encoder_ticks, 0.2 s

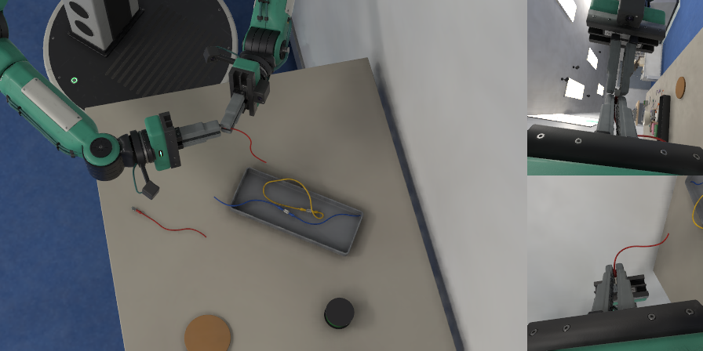R joints -8 36 15 92 125 -60 169, 546 -415 207, 65 76 -1, 18 -17 -97, 7. L joints 56 -15 -100 47 50 34 95, 563 -391 206, 20 -96 19, 18 -15 -97, 4. Torso joints 819. Camera 947 -979 1703, -17 33 -93, 84 54 4
1958,2463,2213,3097,3474,1370,3965,7,2684,1874,913,2581,2616,2430,3133,4,819

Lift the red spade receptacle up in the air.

1958,2463,2213,3097,3475,1369,3965,18,2684,1874,912,2580,2616,2429,3132,0,819
